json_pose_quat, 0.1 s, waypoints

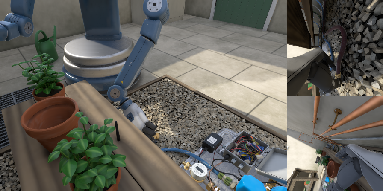R 832 -106 552, 2 100 1, 91 -1 -42, 136, tips 21 -16 175, 30 148 177, 6 149 178, -18 150 173, -40 147 146. L 679 450 75, -18 69 -70, -98 -19 7, 18, tips 21 -38 177, 22 -95 178, 9 -62 105, -14 -57 94, -30 -55 85. Camera 1295 485 775, -80 -10 -59, -11 99 -2
{"right": {"position": [0.832, -0.106, 0.552], "rotation": [0.596, -0.596, -0.374, -0.387], "gripper": 0.136, "thumb": [0.021, -0.016, 0.175], "index": [0.030, 0.148, 0.177], "middle": [0.006, 0.149, 0.178], "ring": [-0.018, 0.150, 0.173], "little": [-0.040, 0.147, 0.146]}, "left": {"position": [0.679, 0.450, 0.075], "rotation": [0.220, -0.705, 0.596, 0.317], "gripper": 0.018, "thumb": [0.021, -0.038, 0.177], "index": [0.022, -0.095, 0.178], "middle": [0.009, -0.062, 0.105], "ring": [-0.014, -0.057, 0.094], "little": [-0.030, -0.055, 0.085]}}

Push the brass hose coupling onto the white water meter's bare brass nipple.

{"right": {"position": [0.832, -0.105, 0.552], "rotation": [0.596, -0.596, -0.374, -0.388], "thumb": [0.021, -0.015, 0.175]}, "left": {"position": [0.680, 0.448, 0.075], "rotation": [0.229, -0.705, 0.590, 0.320], "gripper": 0.019, "thumb": [0.021, -0.039, 0.177], "index": [0.021, -0.094, 0.178], "middle": [0.009, -0.062, 0.106]}}
